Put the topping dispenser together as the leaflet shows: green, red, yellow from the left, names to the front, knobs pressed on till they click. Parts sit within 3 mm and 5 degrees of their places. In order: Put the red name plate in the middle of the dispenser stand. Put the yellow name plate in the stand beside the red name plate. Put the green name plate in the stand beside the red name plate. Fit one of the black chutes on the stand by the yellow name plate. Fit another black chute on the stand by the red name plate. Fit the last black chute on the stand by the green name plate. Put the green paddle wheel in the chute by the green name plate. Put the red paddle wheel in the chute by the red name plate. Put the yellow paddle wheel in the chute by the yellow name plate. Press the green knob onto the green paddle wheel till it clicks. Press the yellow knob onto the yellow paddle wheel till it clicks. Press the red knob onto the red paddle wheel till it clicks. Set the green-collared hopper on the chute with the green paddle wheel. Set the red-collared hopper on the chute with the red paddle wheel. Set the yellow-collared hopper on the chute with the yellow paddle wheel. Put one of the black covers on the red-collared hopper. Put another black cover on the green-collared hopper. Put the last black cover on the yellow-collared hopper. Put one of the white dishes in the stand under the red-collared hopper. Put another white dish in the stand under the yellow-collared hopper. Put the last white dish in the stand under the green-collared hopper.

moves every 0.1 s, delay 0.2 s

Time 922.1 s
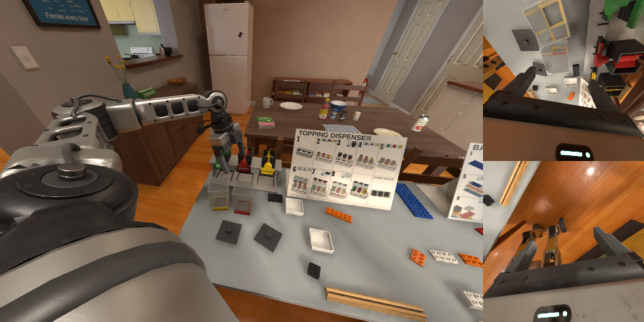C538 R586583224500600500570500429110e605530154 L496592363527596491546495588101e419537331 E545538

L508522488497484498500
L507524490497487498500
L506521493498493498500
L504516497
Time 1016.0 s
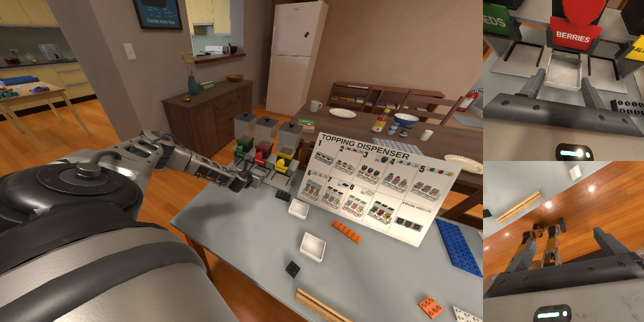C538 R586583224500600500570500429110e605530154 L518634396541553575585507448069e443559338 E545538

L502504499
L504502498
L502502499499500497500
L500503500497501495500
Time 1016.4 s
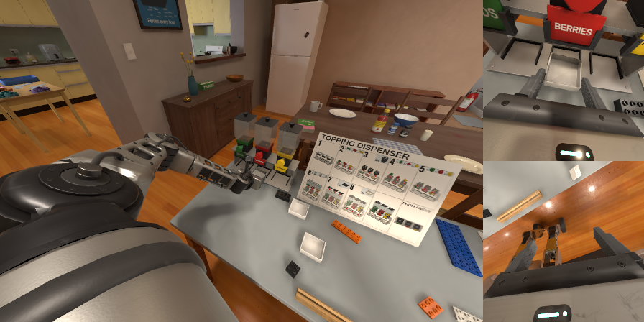C538 R586583224500600500570500429110e605530154 L519637396540553575585508449069e445560338 E545538

L501504503497501495500
L504503507497500496500
L507501512
L510499516
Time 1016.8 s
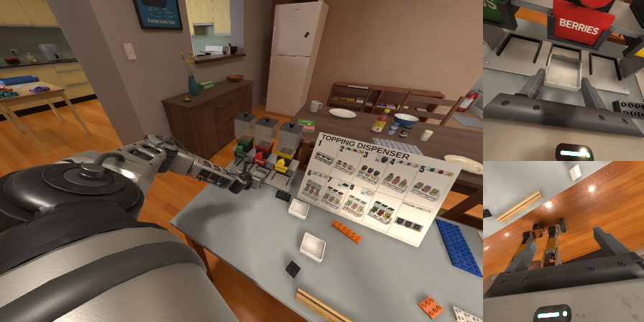C538 R587583224500600500570500429110e605530154 L520638397543553573586501448069e445561338 E545538

L510500517
L509500516
L507500512
L506500509
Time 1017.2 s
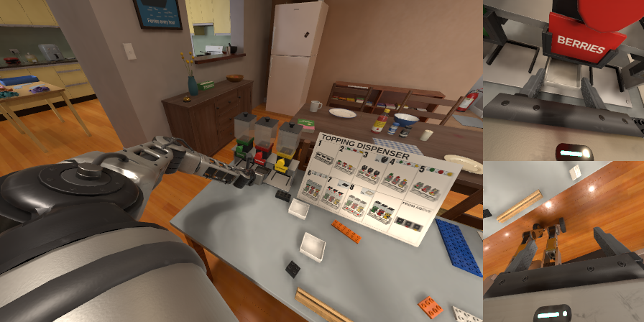C538 R586583224500600500570500429110e605530154 L523639404544553572586500449069e450563338 E545538

L503501505
hold
hold
L500500501500500500510
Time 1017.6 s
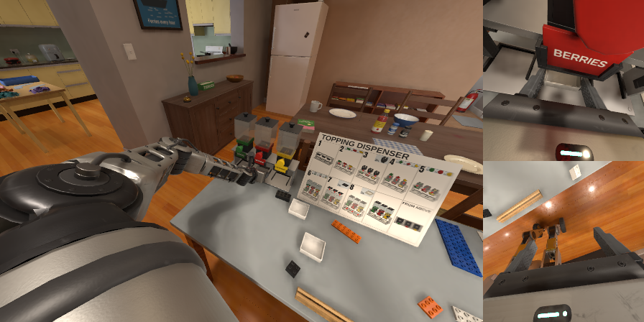C538 R587583224500600500570500429110e605530155 L525639407543553572586500449069e454564339 E545538

L499499499500500500508
L497498495
L493497489
L487494480e481490501
L483491471
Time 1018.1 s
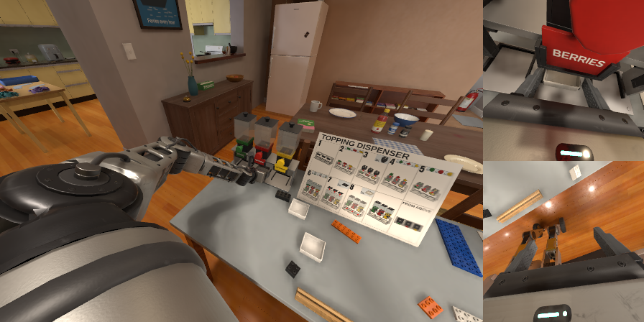C538 R586583224500600500570500429110e605530154 L525638406543553573586500449077e452563338 E545538

L482489462500502500500
L486489455500504500500
L499490451500509500500
L513492449500514500515
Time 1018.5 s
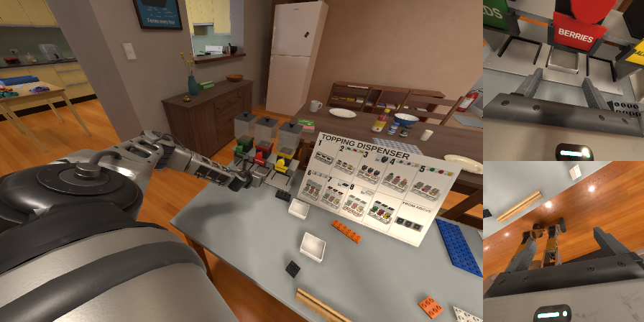C538 R586583224500600500570500429110e605530154 L518634394544553572585500448077e441558338 E545538

L520493449500516500500
L522493449500516500500
L522493449500517500500
L522493449500518500500e502499501
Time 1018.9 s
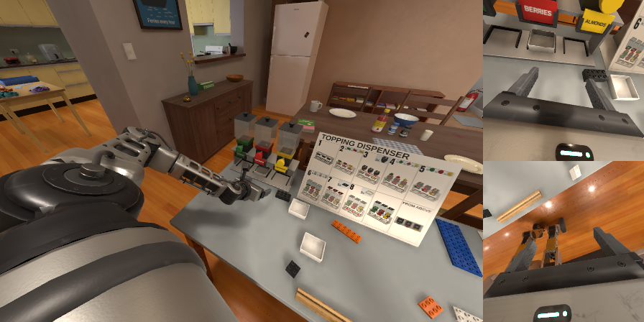C538 R586583224500600500570500429110e605529154 L522630372556553563575500434092e435556336 E545538

L521493451500518500500e504499502
L521493453500518500500e503501501
L519494456500518500500e504501501
L518495460500519499500e506500502
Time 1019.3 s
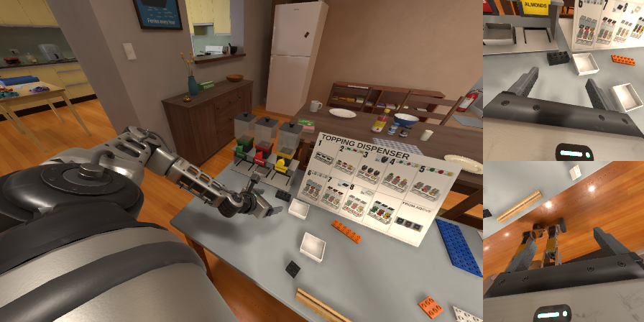C538 R586583224500600500570500429110e605529154 L531627350570553547555500417092e435556337 E545538

L517495464500519499500
L515496468500518500500
L514496472500518500500
L513497475500518500500
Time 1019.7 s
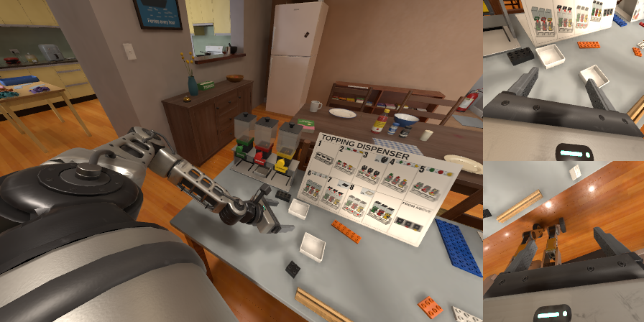C538 R586583224500600500570500429110e605530154 L538625334580553528533500406092e437556337 E545538

L512497480500518500500
L510498484499519500500
L509499489499519500500
L508499493500518500500
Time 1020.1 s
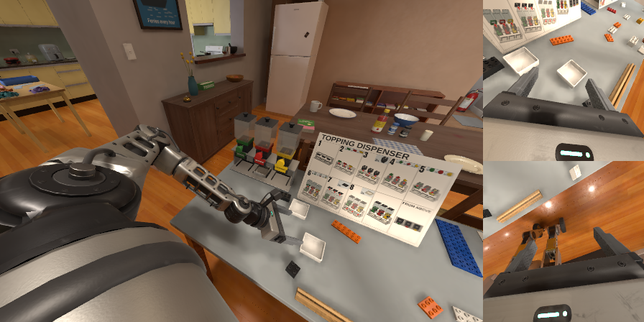C538 R586583224500600500570500429110e605530154 L545624321585553503503500400092e441555339 E545538

L506499497500518500500
L505500502500518500500
L503501506500518500500
L503503507500517500500
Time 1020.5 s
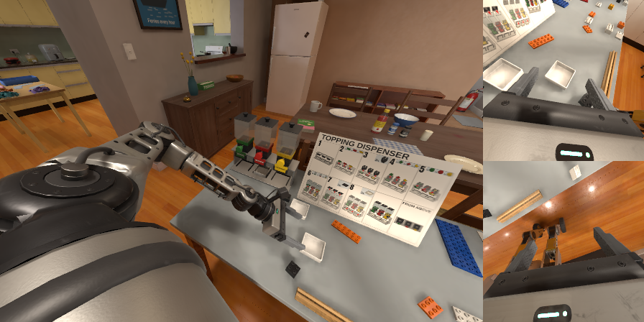C538 R586583224500600500570500429110e605530154 L548623317582553479475500403092e444554340 E545538

L504506506500515500500
L505509504500512500500
L506511500500507500500
L506511498
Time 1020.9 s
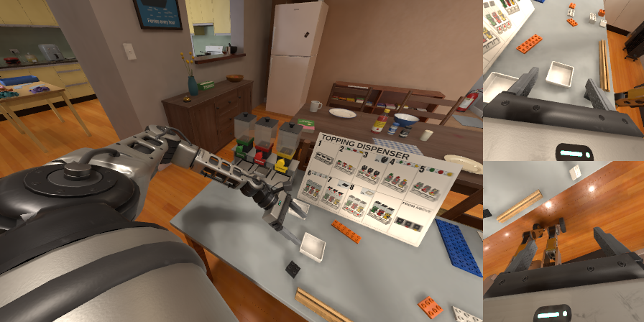C538 R586583224500600500570500429110e605530154 L550625320574553459452500412092e448557340 E545538

L503507498
hold
L500500500
hold
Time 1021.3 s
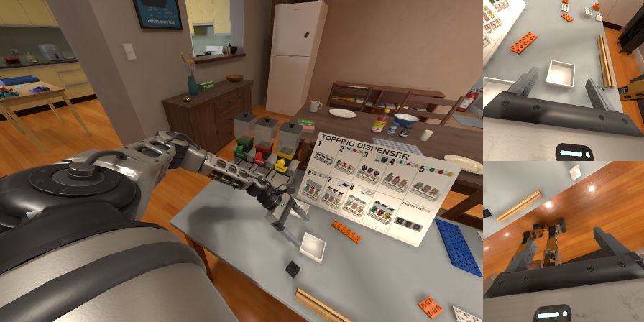C538 R586583224500600500570500429110e605530154 L552629320572553454446500416092e452560340 E545538

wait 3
L501504500
L502508499
L505514496
L507519496
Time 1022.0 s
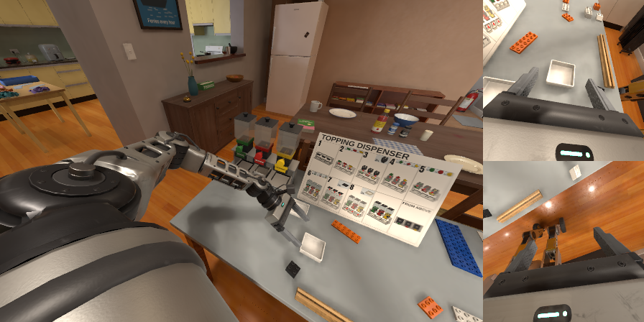C538 R586583224500600500570500429110e605530154 L552629320572553455446500416092e452560340 E545538

L507520495
L507517495
L506512496
L504509498
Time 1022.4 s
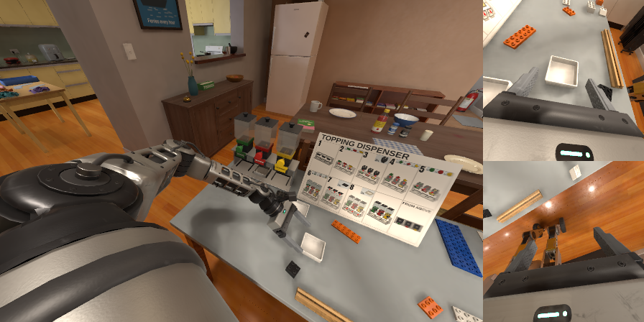C538 R586583224500600500570500429110e605530154 L554637318572553454446500416092e456566338 E545538

hold
hold
L500500499
L500500500500501501460
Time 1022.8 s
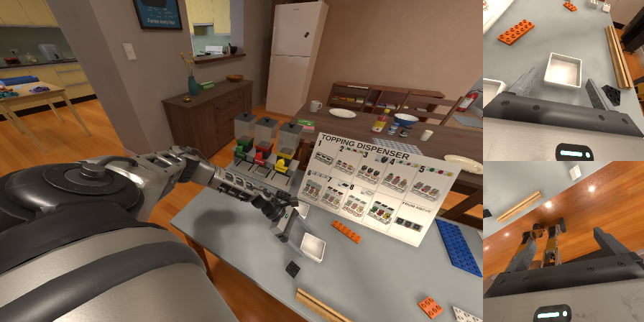C538 R586583224500600500570500429110e605530154 L556641317572553454446500416092e459569336 E545538

L500500500500501500460
L500500500500500500460
L500501500500500500490
L500501500500500500490
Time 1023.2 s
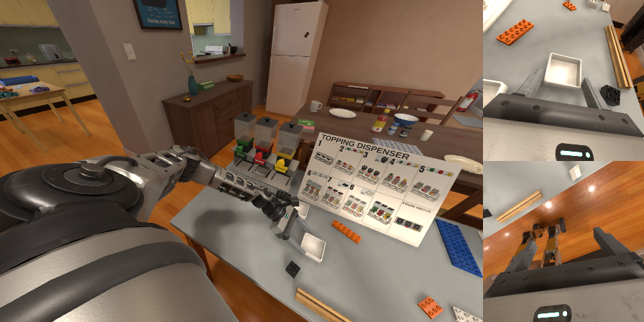C538 R586583224500600500570500429110e605530154 L556641317571553454446500416074e459569336 E545538

L500501500500500500490
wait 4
L500494500
L500486501
L502476504500497500500
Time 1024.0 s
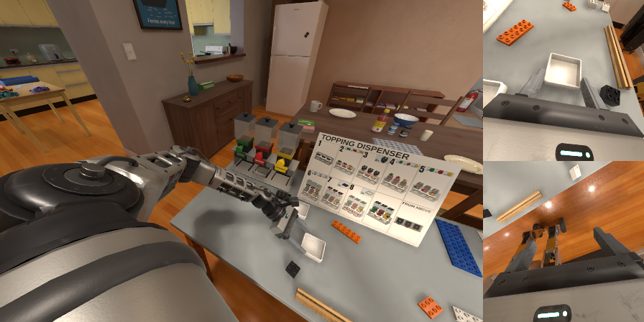C538 R586583224500600500570500429110e605530154 L556641317571553454446500416069e459569336 E545538

L503470508500493500500
L505470514500488500500
L506474519500484499500
L506478522500482499500
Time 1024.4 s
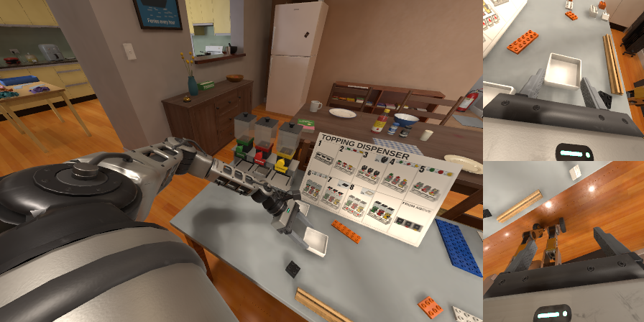C538 R586583224500600500570500429110e605530154 L557631319573553458450500413069e456563339 E545538

L505480523500481500500
L504481523500481500500
L502481524500481500500
L499481524500481500500
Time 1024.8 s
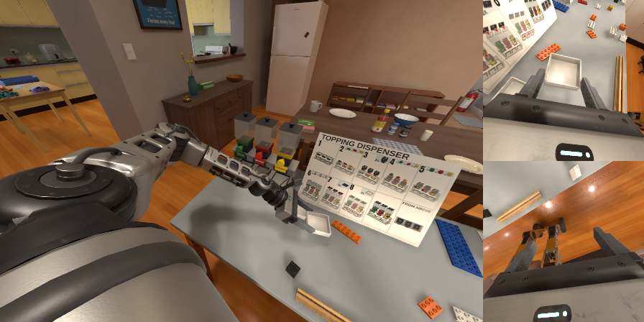C538 R586583224500600500570500429110e605530154 L559621328582553478475500403069e453554342 E545538

L497482524500481500500e501476504
L495482524500481500500e499482502
L493482524500481500500
L490481524500481500500
